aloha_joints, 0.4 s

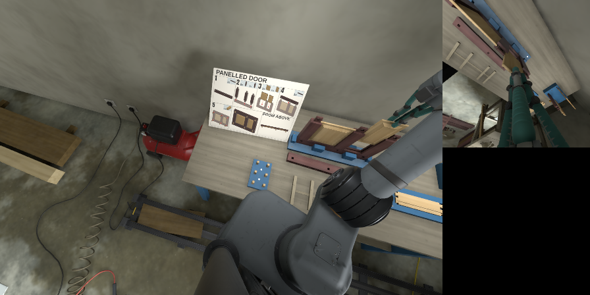R joints -1 16 41 71 -23 81 -146, 643 -103 1132, -1 1 -100, 95 31 0, 12. Torso joints 909. Base. Camera -12 203 1719, 33 23 -91, 57 -82 0
[-0.024, 0.273, 0.708, 1.248, -0.397, 1.414, -2.541, 0.09, 0.909, 0.000, 0.000, 0.000]

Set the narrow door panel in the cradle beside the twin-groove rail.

[-0.060, 0.318, 0.800, 1.374, -0.306, 1.143, -2.458, 0.00, 0.909, 0.000, 0.000, 0.000]
